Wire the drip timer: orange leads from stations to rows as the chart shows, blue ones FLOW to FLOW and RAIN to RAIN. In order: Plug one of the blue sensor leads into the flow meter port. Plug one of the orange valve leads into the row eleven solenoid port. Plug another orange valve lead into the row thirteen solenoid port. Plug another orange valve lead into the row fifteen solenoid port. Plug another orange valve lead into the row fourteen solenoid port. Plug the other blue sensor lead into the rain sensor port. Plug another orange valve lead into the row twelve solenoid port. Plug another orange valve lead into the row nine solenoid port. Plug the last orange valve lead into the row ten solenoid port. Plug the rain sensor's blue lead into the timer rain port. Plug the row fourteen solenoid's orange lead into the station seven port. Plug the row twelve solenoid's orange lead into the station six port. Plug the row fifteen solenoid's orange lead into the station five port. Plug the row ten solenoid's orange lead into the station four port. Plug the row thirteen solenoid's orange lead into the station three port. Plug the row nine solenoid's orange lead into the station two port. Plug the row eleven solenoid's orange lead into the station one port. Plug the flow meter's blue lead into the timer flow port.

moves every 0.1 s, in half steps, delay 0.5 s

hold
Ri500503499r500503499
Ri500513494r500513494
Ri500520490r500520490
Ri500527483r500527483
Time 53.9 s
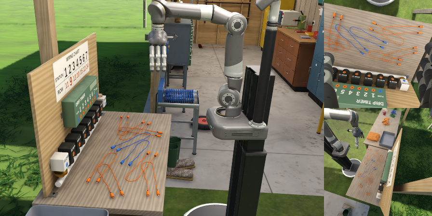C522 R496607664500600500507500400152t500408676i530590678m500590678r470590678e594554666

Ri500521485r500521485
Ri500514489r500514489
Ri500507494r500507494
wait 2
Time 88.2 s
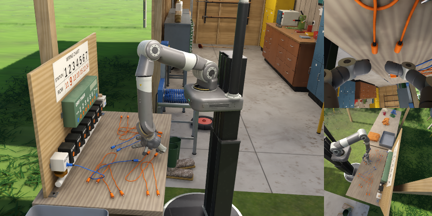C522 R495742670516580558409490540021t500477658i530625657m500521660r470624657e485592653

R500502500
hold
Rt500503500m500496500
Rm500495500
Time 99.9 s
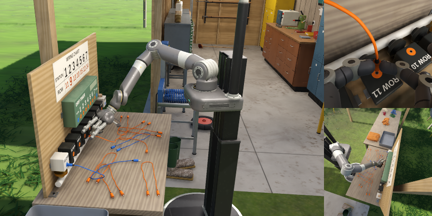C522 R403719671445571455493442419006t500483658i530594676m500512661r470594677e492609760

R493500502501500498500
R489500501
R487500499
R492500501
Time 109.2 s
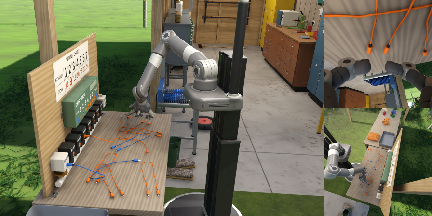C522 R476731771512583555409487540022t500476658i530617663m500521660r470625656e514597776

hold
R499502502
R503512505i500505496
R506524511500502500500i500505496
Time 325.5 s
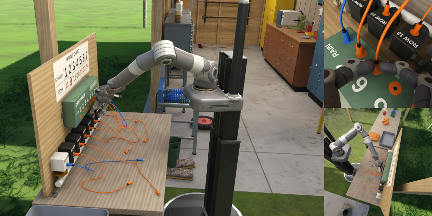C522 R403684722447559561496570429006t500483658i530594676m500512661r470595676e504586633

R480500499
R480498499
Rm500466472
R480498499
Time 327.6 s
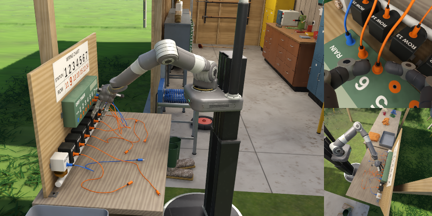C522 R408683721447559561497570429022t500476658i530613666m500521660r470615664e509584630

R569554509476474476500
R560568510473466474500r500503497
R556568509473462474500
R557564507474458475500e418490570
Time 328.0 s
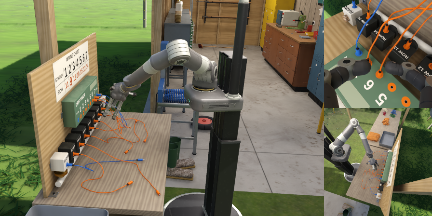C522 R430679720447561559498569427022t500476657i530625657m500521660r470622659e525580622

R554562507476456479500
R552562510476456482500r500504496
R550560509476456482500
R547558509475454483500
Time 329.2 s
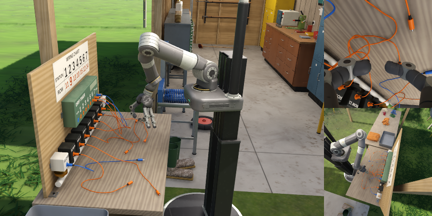C522 R466716722465592480579517441021t500477657i530625657m500521660r470622659e483583665

R517522504487486494500e491534535
R507510501493494496500
R501502498498498499500
R500500500
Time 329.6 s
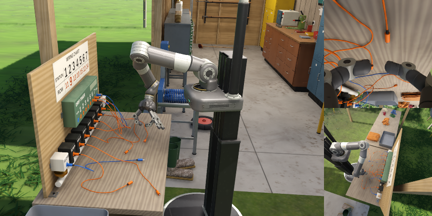C522 R476728723485586452594497467021t500477657i530625657m500521660r470622659e472599687

hold
R500502500
R500512494
R499524486
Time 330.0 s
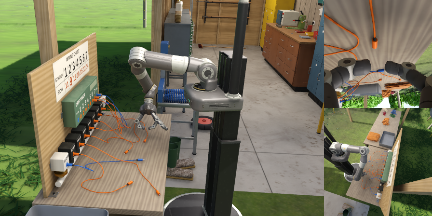C522 R481733723496580440597489480021t500477657i530625657m500521660r470622659e469608696

R497540479
R495550475
R497550479
R499544486
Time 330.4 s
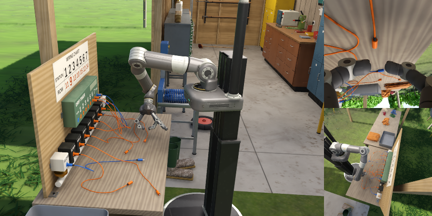C522 R481733723497580441597489480021t500477657i530625657m500521660r470622659e469608696

R500536494
R500528500
R500514500
R500504500
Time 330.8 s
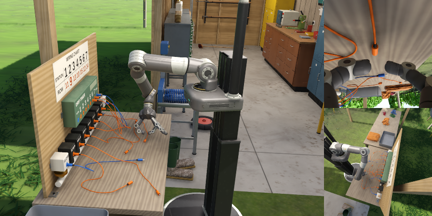C522 R480742718497580440597489480021t500477657i530625657m500521660r470622659e468615694

Rt500499501
hold
Rt500503501m500496500r500503497
Rt500504501m500495500
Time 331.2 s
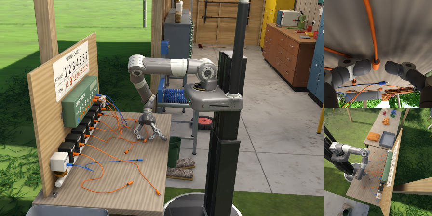C522 R480750717497580440597489480021t500477657i530625657m500521660r470622659e468619695

Rm500495500
Rt500504501m500495500r500503497
Rm500495500
Rt500503500m500495500
Rt500504500m500495500
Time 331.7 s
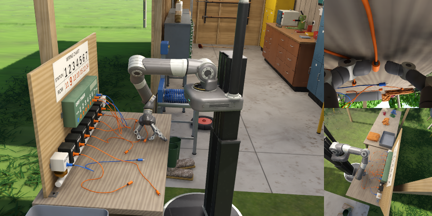C522 R480750717496581441597490480018t500478657i530625657m500520660r470622660e468619695

Rt500499500m500499500
Rt500502499i500498501m500495497r500503498
Rt500503499i500497502m500494497r500502499
R501500498i500497503r500500499
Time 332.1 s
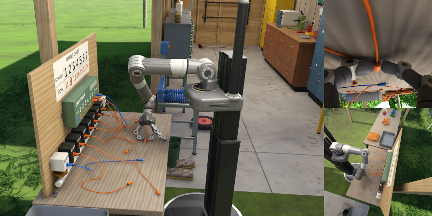C522 R480750717496581441597490480010t500481658i530625657m500514660r470621660e468619695

R501486498i500495504r500499501
R500468497t500504498i500495505m500494497r500499501e502476486
R496448499504504501500t500505498i500496503m500493497r500500499
R490438499507508504500i500495504m500492496r500499501
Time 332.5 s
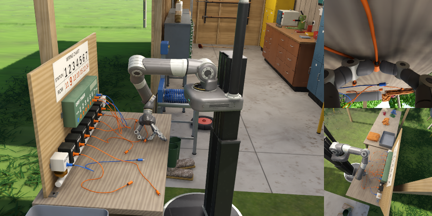C522 R480750717496581441597490480007t500482657i530623658m500512660r470622660e468619695

R476440495515518507500t500506497m500491495r500497502
R461444493524528512500t500507497i500494504m500490495r500493505
R454446489528536514500t500507496m500489494r500495504e534424415
R451448489529540512500t500508496i500495503r500494504
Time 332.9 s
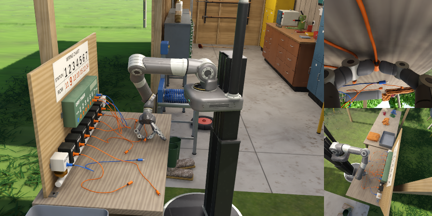C522 R480746717496580441597490480006t500482658i530619662m500511660r470620661e468617694

R448450490526540512500i500494503m500488493r500494504
R447450491526540512500m500487492r500496502
R445448490525542514500t500509495i500498502m500486492r500497502
R445446487524544515500i500501500r500498501
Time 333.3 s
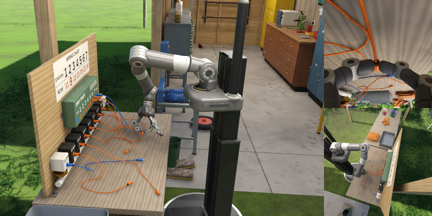C522 R474733717484586452594498466006t500482658i530614666m500511660r470616664e472601684

R444448488522544514500t500510494m500485491r500499500e582462402
R443448490524544515500i500501499m500484490e586472407
R440446487524544518500t500511494m500483490r500502499e585482415
R437444488523542520500e581496419
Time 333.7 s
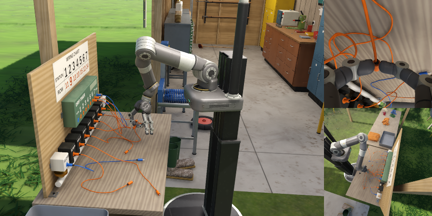C522 R461721715463591482576519438006t500482658i530606670m500511660r470609669e487583659

R434442488523540522500t500512493m500482489r500501500
R431442488524540524500
R430440487527536526500m500481488r500498501
R430442487529532525500t500513492i500499501m500480487
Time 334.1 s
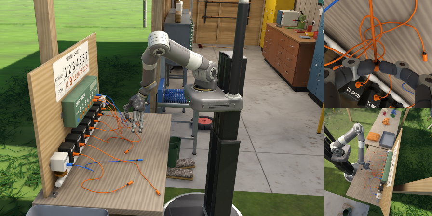C522 R448709713452587512549538422006t500482658i530608670m500512660r470607669e504575640

R428454488524524521500
R431470494518514516500t500514492i500498501m500479486r500499501
R442484500511506509500
R459494502505502504500t500515491i500498501m500477485r500498501
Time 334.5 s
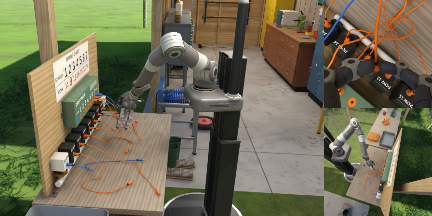C522 R434696712447574541517557419006t500482659i530608669m500512661r470609669e519579625

R479498503i500498501m500477484r500497501
R493500502t500514491i500495503m500478485r500495502
Rt500511493i500492504m500482489r500492504
Ri500492504
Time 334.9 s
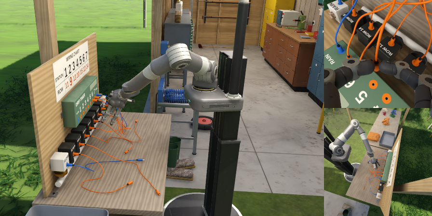C522 R421687710446560559497569427006t500482659i530607670m500512661r470607670e521588619

Ri500494503r500494503
Ri500496502r500496502
hold
hold
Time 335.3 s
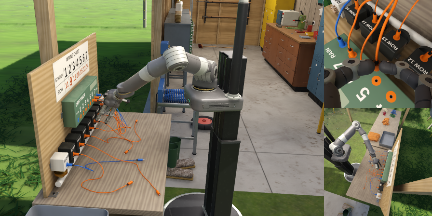C522 R416686711445558561495570429006t500483659i530603672m500512661r470603672e518590620

hold
hold
hold
hold
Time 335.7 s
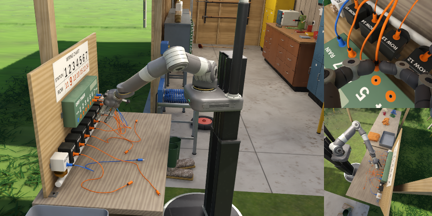C522 R416686711445558560495570429006t500483659i530596675m500512661r470596675e518590620

R488496495501500498500
R477490490503500497500
R468490491
R466492494
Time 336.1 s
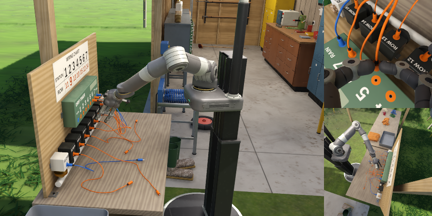C522 R416686711445558560495570429006t500483659i530595676m500512661r470595676e518590620

R469494497
R476498500
R486500501
hold
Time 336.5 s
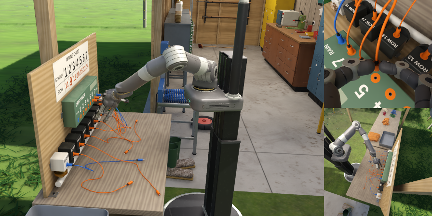C522 R413685709446558561496571430006t500483659i530595676m500512661r470595676e517589621

hold
hold
R496498502500500497500
R490498502
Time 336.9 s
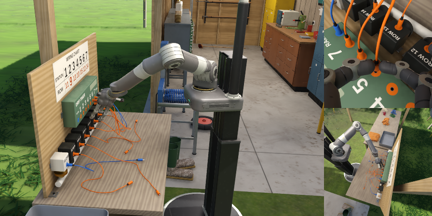C522 R406684709446558561496571430006t500483659i530595676m500512661r470595676e513587625

R487500502
R489500501
R492500501
hold
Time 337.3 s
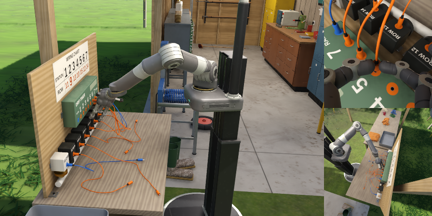C522 R406684709446558561497571430006t500483659i530595676m500512661r470595676e512587626

R497500500
R496500499t500512493m500481488
R494500500t500514491m500478485
R493500502t500516489m500474482
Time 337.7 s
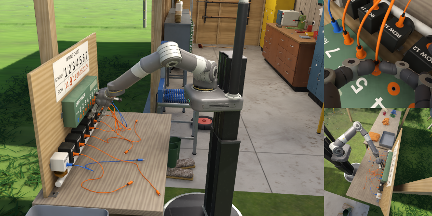C522 R403684709447558561497571430006t500483659i530595676m500512661r470595676e510586627

R492500501t500518487m500472479
Rt500520486m500469476
R493500499t500522484m500466473
hold
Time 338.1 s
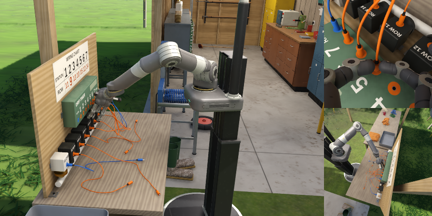C522 R403684709447558561497571430006t500483659i530595676m500512661r470595676e510586627

hold
R490500499
R486500498
R483500498
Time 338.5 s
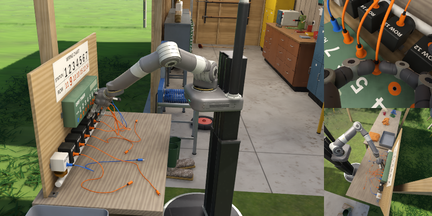C522 R403684709447558561497571430006t500483659i530595676m500512661r470595676e510586628

R481500497
R481500497
R479500497
hold
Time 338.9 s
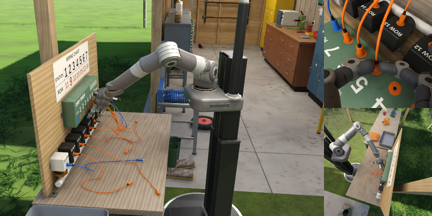C522 R402684709447558561497571430006t500483659i530595676m500512660r470595676e509587628

hold
hold
hold
R492500501499502502500
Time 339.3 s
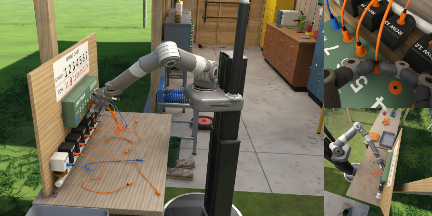C522 R401684709447558562496571430006t500483659i530595676m500512660r470595676e508587629

hold
hold
R494500500500500500500t500514491m500478486
R499500502500500497500t500503499m500495498r500499500
